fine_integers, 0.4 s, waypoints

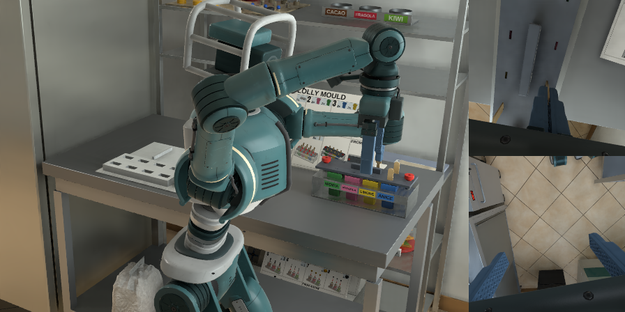R 387 -294 492, 0 0 -100, 0 100 0, 110. L 308 610 148, 0 0 -100, 17 98 0, 1. Base. Camera 520 -1452 930, -30 88 -36, 94 33 2
38712,-29423,49195,4,-31413,-20,11000,30772,60967,14831,2735,31296,-11,114,0,0,0

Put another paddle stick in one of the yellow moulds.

38674,-29409,49198,4,-31414,-18,11000,30701,61030,12662,2725,31318,59,12,0,1,1
